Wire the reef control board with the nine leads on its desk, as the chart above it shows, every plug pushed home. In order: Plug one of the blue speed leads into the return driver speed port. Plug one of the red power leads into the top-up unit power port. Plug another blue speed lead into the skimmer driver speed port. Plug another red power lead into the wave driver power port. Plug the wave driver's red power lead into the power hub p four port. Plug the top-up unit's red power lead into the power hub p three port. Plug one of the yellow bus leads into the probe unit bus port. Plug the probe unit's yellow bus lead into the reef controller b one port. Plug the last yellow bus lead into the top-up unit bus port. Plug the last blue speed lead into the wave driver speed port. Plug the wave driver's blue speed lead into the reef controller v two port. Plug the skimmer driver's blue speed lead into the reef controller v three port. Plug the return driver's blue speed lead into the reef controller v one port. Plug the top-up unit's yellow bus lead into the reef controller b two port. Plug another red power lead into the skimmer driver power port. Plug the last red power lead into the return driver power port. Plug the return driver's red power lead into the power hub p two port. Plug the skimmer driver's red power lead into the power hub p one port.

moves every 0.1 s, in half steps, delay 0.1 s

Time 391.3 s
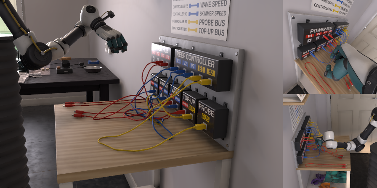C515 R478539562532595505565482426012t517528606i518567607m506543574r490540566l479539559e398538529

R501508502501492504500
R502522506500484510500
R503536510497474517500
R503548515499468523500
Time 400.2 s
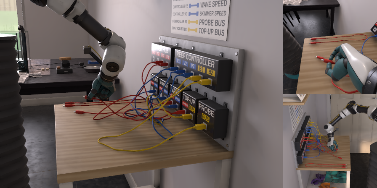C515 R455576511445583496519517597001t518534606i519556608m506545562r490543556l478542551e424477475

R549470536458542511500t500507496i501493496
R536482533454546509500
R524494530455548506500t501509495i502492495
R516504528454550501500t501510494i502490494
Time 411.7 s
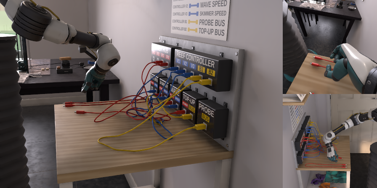C515 R438579544453587486478504598012t517528607i517566608m506544574r490540566l479539560e415504479

R482524493506488501500
R493510498
R497500500
hold
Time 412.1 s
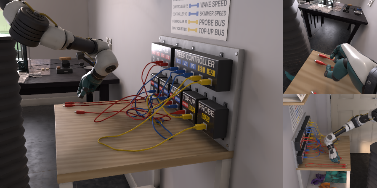C515 R435583543454587486471500596012t517528607i517566608m506544574r490540566l479539560e413508480

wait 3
R500498503
hold
hold
R498498501501500502500
R488504497510500503500
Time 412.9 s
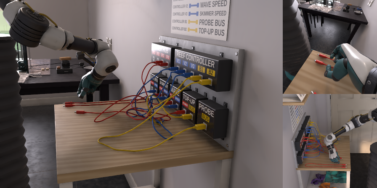C515 R435583543454587486471500596012t517528607i517566608m506544574r490540566l479539560e412508480

R474512492519502506500
R468516486525504507500
R469518488525504507500
R471524491516502505500
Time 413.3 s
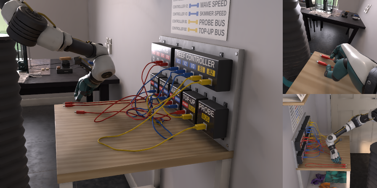C515 R431585541451587496472489595012t517528607i517566608m506544574r490540566l479539560e411507478

R476530495507500502500
R484526499
R493518500
R497512502
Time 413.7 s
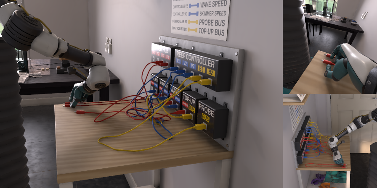C515 R426591540449586503473481594012t517528607i517566608m506544574r490540566l479539560e408511477

R498508501
R500500497500498500500
R501498494497494500500
R501500492490492497500
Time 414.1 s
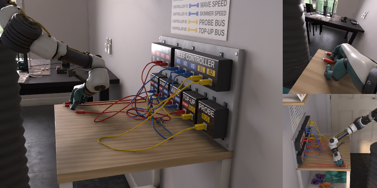C515 R426593540449586502473481594012t518528607i517566608m506544574r490540566l479539560e407513478

R502504493481494494500t500500499
R503504490474494492500
R503504490476494490500
R500502500485498493500t499498501
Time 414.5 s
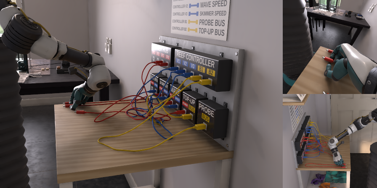C515 R427594537452587490468493594011t518529605i517566608m506544574r490540566l479539560e407514479

R498500507493502498500
R498498507
R496500505500502500500
Ri500501501
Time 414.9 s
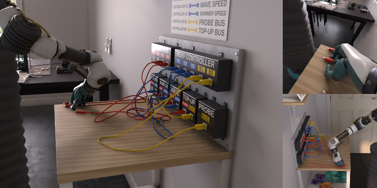C515 R427594537454587484467501595012t517527606i518565607m506544574r490540566l479539560e406514479

Ri500502501
Rt499501501
Rt500503501i500497501
Rt500505500i500495500
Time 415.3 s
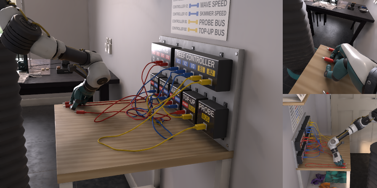C515 R427594537454588484468501595012t518527606i518565608m506544574r490540566l479539560e406514479

Rt500505500
R498500501i501495500
Ri501495500
Rt499502500i500495500
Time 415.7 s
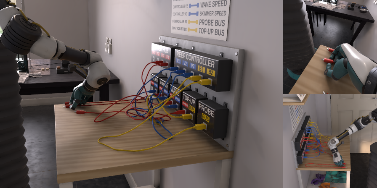C515 R427594537454588484468500595005t518532606i518561608m507544574r490540566l479539560e406514479

Ri499500500
Rt500504498i501495498m500500499r500500499l500500499
Rt501510495i502490495m500500497r500500497l500500497
Rt501515492i503485491l501500497
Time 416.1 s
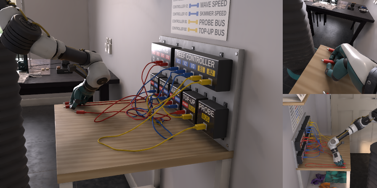C515 R427594537454588484468500595002t518533606i518558608m507544574r490540566l479539560e406514479

Rt501515492i503485491m500500497r500500497
R498490501m500500497r500500497l501501497
R498480501i503486492m500500497r500500497
R502470503t500512494i502489494m500500497r500500497l500500498
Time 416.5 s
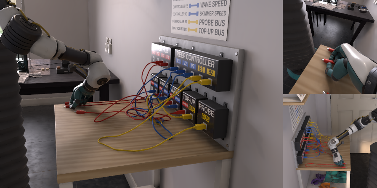C515 R427594537454587484468500595001t518534606i519556607m507544570r490540562l479539556e406514479

R504462505t500507497i501493497m500500497r500500497l500500498
R508452504t500506497m500500497l500500498
R512446506m500500497r500501498l500501498
R511458505m500500497
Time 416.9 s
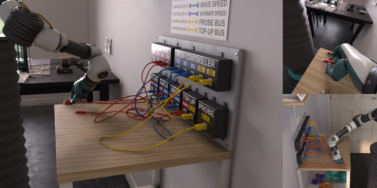C515 R428587538454588484468500595001t518534607i519556608m507544566r490540559l479540553e410506476

hold
R498494501m500501499r499501499l500501499
hold
hold
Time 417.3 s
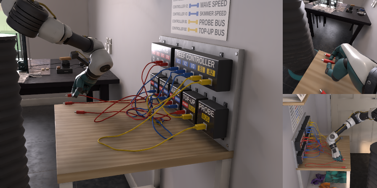C515 R430582538454587484468500595001t518534607i519556608m507544563r490541557l478541551e414501475

R507490512497508502500r500501499
R516480525492518503500
R527468540489528505500
R532460551485536506500
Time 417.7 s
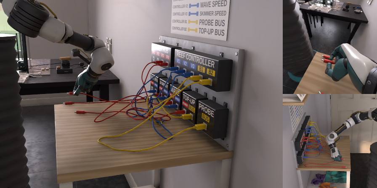C515 R432580541451586485476503597002t518534607i519556608m507545563r490542556l478541551e414501475

R533454562483546510500
R531450569479552513500
R526452573477560517500
R520456575476564518500t501508496i502492496r500501499
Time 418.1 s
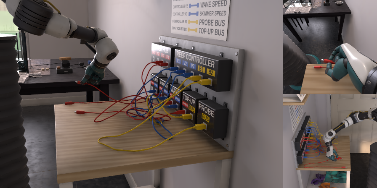C515 R438571554441580492507515599002t518534607i519556608m507545563r490542556l478541551e417499478

R520464572477568517500t501509495i502491495
R524472564479570515500t501511494i502490494
R535480554482572513500t501512493i502488493
R545484544485572511500t501514492i502487492
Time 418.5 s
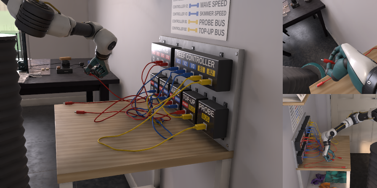C515 R442564566433574508543530585001t518534606i519556608m507545563r490543556l478541551e417501479

R554484537489574505500t501515491i503486491
R557488530492574503500
R552494527496574501500
R545502524498574497500
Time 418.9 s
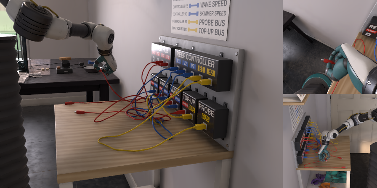C515 R455561576442572538580540546001t518534606i519556608m507545563r490543556l478541551e416504480

R534506520496574491500
R528508512495574486500
R526508501495574484500
R529508492493574483500
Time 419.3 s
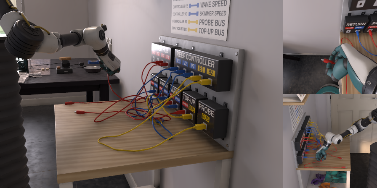C515 R463563579472576559594534500001t518534606i519556608m507545563r490543556l478541551e406518484

R533508484491574484500
R537510476488574487500
R540516471487574489500
R545520470484572492500
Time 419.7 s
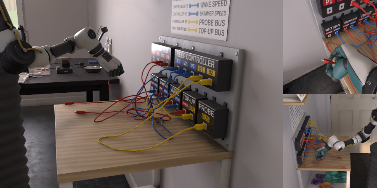C515 R471564576507579560587525457001t518534606i519556608m507545563r490543556l478541551e393535497

R552522472482568493500
R555522477482564496500
R555520480480558497500
R551516482480552500500
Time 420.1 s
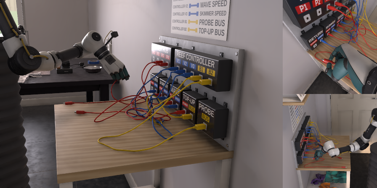C515 R484569569538584539554514417001t518534606i519556608m507545563r490543556l478541551e391541517

R550512483483544500500
R547512486484538499500
R550526493487528499500t501513493i502487492l500501500
R551542502490520500500t502515492i503486491
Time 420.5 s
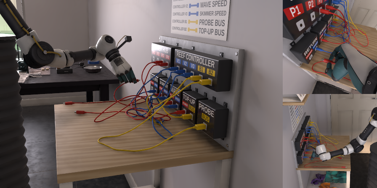C515 R495573565546587516527503404001t518534606i519556608m507545563r490543556l478541551e399537534

R545546507
R531538509497504500500
R515522504
hold
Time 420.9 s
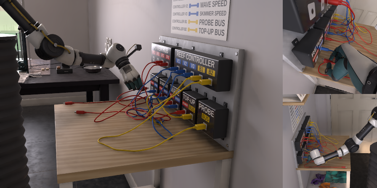C515 R504582566547588510521500402001t519534606i519556608m507545563r490543556l478542551e406531546

Rt501514492
Rt501509495i502491494m500501499r500501500
Rt500506497i501493496
R498496501
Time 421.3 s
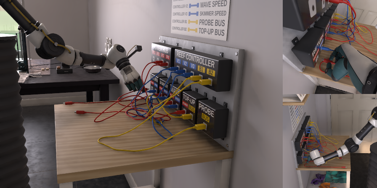C515 R504582566547588510521500402001t519534606i519556608m507545562r490543556l478542551e406530547

hold
R504498502500498500500
R514502502500496500500
R517500503
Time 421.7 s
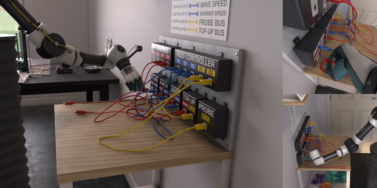C515 R505583567547588510522500402002t519534606i519556608m507546562r490543556l478542551e406530547

R514496505
R505496504
R502494503
R500492503502498499500t501508496i502492495
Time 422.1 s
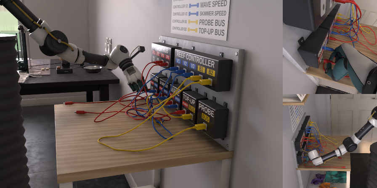C515 R507583567547588511523500403002t518534606i519556608m507546562r490543556l478542551e409527550

R500490503t501510495i502490494m500499501
Rt501511494i502489493
R500492503t501513493i503488492
R501490504t501514492i502486491
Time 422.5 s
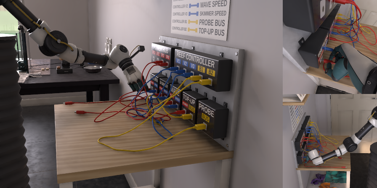C515 R507582567547588511523500403001t518534606i521556608m507545563r490543556l478542551e409527549

R502490506t502515492i501485491
R502492503
hold
R504492502
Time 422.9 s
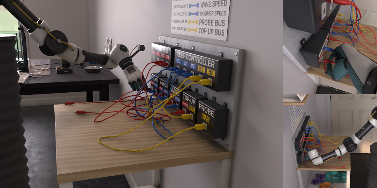C515 R507582568547588511523500403001t517534606i519556608m507545563r490543556l478542551e409527550

R505492504
R505492504
R505492504
hold
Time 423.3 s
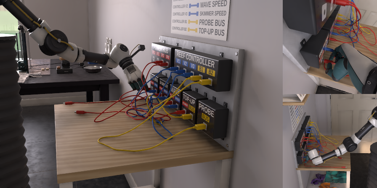C515 R508581568547588511523500403001t517534606i519556608m507545563r490543556l478542551e409527550

R504494502t503514493i503486491
hold
Rt503514492i503485490
hold
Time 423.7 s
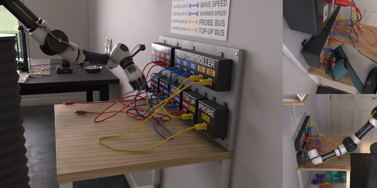C515 R508581568547588512523500403001t517534606i519556608m507545563r490543556l478542551e409526550

R502494503t504520488i505481486
R506492505t504524484i505477482
R509492506
R512492506t505525484i506476481
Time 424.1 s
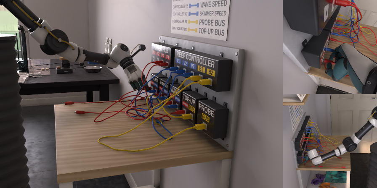C515 R508581568547588511523500403001t517535606i519556608m507545563r490543556l478542551e410526550

R515492507
R519492509
R519492509
R515492507
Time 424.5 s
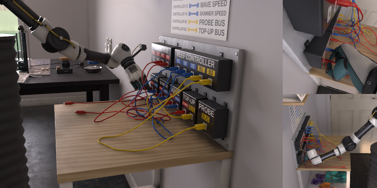C515 R510581568547588511523500403000t517535606i518556608m507545563r490543556l478542551e411524552

R508492504t504525483
R501494502
R497494500
hold
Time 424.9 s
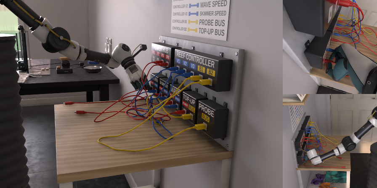C515 R510581568547587512524500403000t517535606i518556608m507545563r490543556l478542551e411524552

hold
Rt504522485i505478484
Rt501510495i502490495
Rt500499500i500501500
Rt500497500i500503500
Rt500495501i499504499
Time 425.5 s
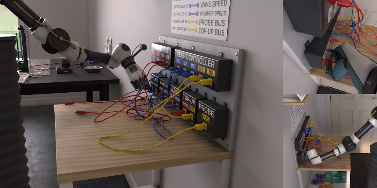C515 R510581568547587512523500403002t517534606i518558609m507545563r490543556l478542551e411525551

R497498500t500491500i499509499m500499504r500498504l501498502
Rt501494500m500498507r500499503l500499502
R494496499t501499500i500504500m500499507r500498506l500499504
R494494499m500500506r500499504l500499503
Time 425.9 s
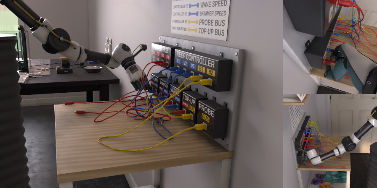C515 R510581568547588512523500403013t517526607i517566608m507543567r490542559l478541552e411525552

R488482497m500501504r500500504l501497504
R478464494r500500502l501498503
R459452488r500500502l501500504
R444450484498496501500m500500501r500500502
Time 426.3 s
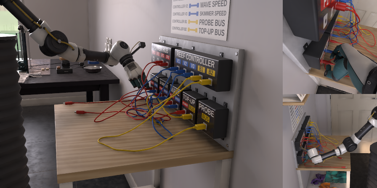C515 R508577568547587512524500403012t517528607i518566608m507544573r490541564l479538558e409527549

R433464482500488503500r500500502
R432484488500476507500r500499501
R432504492498464511500
R436510494499456513500
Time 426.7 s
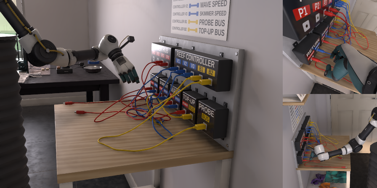C515 R494572565542589517535501406012t517528607i518566608m507544574r490541566l479539560e401536536

R438510496501448514500
R441506501502440516500
R449504508500434517500
R461500514502430516500
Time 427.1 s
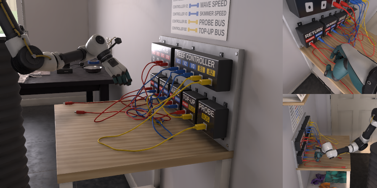C515 R482574565524592529567506426012t517528607i518566608m507544574r490540566l479539560e393540520

R474498519502428516500
R485498521503428515500
R493498520503426515500
R491500519505426514500
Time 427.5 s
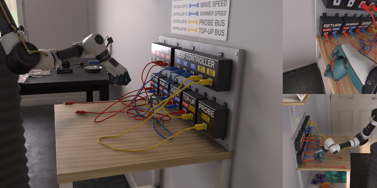C515 R476575569501593536591514461012t517528607i518566608m507544574r490540566l479539560e395537505

R486498515505426511500
R475502510505428511500
R468502506504426509500
R458504503506426508500
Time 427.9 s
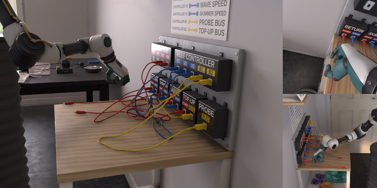C515 R471576572472591530596523517012t517528607i518566608m507544574r490540566l479539560e403528495

R450502499508426507500
R445498496508426507500
R441494491509426506500
R442492485511428505500
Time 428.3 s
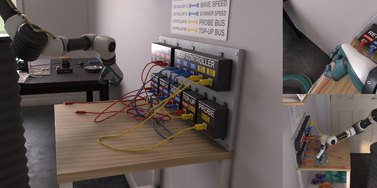C515 R460576571456589515573525563012t517528607i518566608m507544574r490540566l479539560e408521489

R445490478514428505500
R447490472515428504500
R450492465515430504500
R449498461515434504500
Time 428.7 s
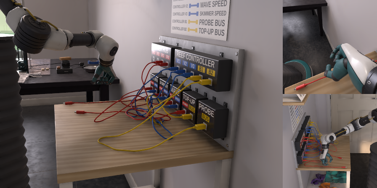C515 R449575566451587499532519593012t517528607i518566608m507544574r490540566l479539560e412514485

R451504459515442504500
R453510460514450502500
R458512463514458502500
R460514465514462502500
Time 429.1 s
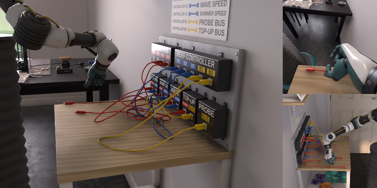C515 R439577557452587489494509599012t517528607i518566608m507544574r490540566l479539560e413511483

R464520472512466503500
R473526480510476503500
R482526489506486501500
hold
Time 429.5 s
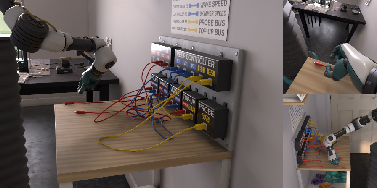C515 R433582552453587487474501596012t517528607i518566608m507544574r490540566l479539560e411513483

R497502500500498500500
hold
R498498501
R496500501
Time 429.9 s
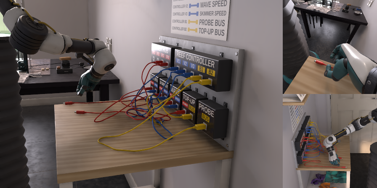C515 R432583551454588486472500596012t517528607i518566608m507544574r490540566l479539560e410514483

R476516495500502500500
R455534489500504500500
R452542485500504500500
R466536490
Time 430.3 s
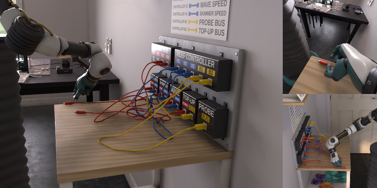C515 R427588549453587487473500596012t517528607i518566608m507544574r490540566l479539560e408515482

R483528497
R494520502
R497514502
R498508501
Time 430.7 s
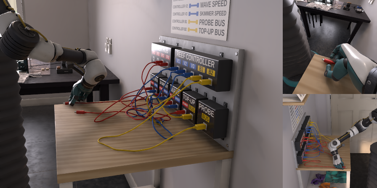C515 R424594549453588487474500597012t517528607i518566608m507544574r490540566l479539560e403519482

R498504501
hold
Ri499500500
hold
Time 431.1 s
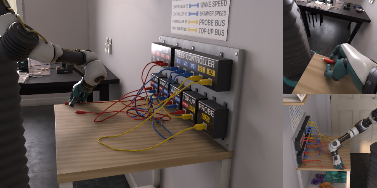C515 R424594549453588487474500597012t518528606i518566608m507544574r490540566l479539560e403520482

hold
Rt499505500i500496500
hold
Ri500496500
Ri500496500
Ri500496500
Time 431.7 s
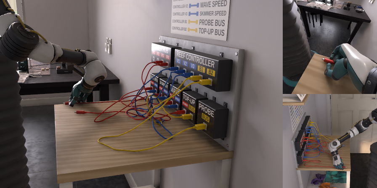C515 R424594549454588487474500597006t518532606i518563607m507544574r490540566l479539560e403520482

Rt499502501i500496501
Rt499503501i500496501
Rt499502500i500501500
Rt500504497i501496497m500500499r500500499l500500499
